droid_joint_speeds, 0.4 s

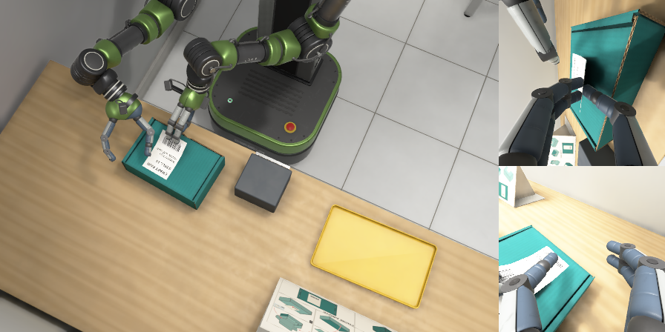R joints 10 20 92 64 -97 29, 699 -139 134, 76 50 -42, 61 -77 19, 73, tips 0 -45 146, 12 44 147, -12 45 147. L joints -37 15 105 -11 -103 29, 600 -65 105, 87 -7 -49, -49 3 -87, 0, tips 0 8 145, 12 -5 146, -12 -5 147. Torso joints 588. Base. Camera 1026 327 1489, -30 -12 -95, -43 90 2

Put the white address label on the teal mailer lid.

[-0.11, -0.02, -0.21, -0.03, 0.15, -0.19, 0.42, 0.000, 0.000, 0.000, 0.000, 0.000, 0.000, 0.000, 0.000, 0.000, 0.01, 0.05, -0.05, 0.05, -0.10, 0.02, 1.00, 0.000, 0.000, 0.000, 0.000, 0.000, 0.000, 0.000, 0.000, 0.000, 0.000, 0.000, 0.000, 0.000]
